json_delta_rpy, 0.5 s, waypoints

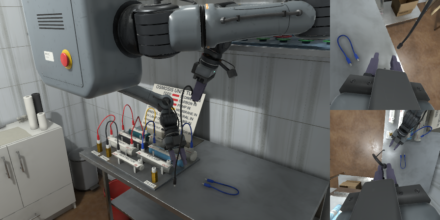R 331 -139 1330, -10 32 -94, 96 27 0, 12. L 366 -28 991, -32 -58 -75, -88 48 0, 36. Base. Camera -397 -657 1615, 69 64 -35, 67 -74 -3

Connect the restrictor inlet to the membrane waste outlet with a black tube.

{"right": {"position": {"x": -0.1, "y": 0.0, "z": 0.1}, "grip": 0.00}, "left": {"position": {"x": -68.6, "y": -23.6, "z": -24.4}, "rotation": {"roll": 8.2, "pitch": -1.9, "yaw": -8.0}}, "base": {"forward": 0.1, "left": 0.2, "turn_left": 0.0}}
